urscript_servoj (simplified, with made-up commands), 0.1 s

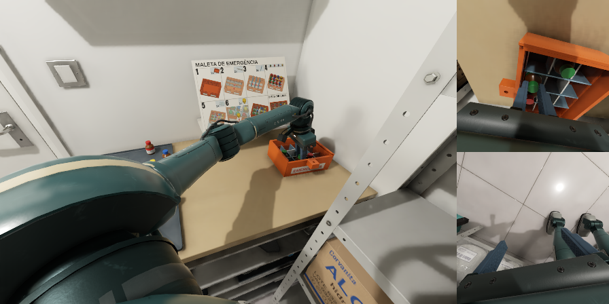R joints -59 4 9 82 -158 26 -39, -104 -300 478, -1 0 -100, -31 95 0, 110. L joints 76 24 -58 46 -114 82 -15, 676 247 914, 24 -14 -96, 52 86 0, 20. Torso joints 368. Base. Head 46 35. Camera 91 63 1312, 57 58 -58, 72 -70 0
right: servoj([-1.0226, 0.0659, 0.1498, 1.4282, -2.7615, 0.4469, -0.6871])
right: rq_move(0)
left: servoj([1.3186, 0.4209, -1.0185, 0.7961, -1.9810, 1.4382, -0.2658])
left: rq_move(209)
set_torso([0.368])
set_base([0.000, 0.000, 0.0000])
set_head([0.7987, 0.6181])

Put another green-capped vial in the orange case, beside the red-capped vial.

left: servoj([1.3137, 0.4201, -1.0195, 0.7950, -1.9816, 1.4325, -0.2668])
left: rq_move(255)
set_base([0.000, 0.000, 0.0002])
set_head([0.7959, 0.6181])
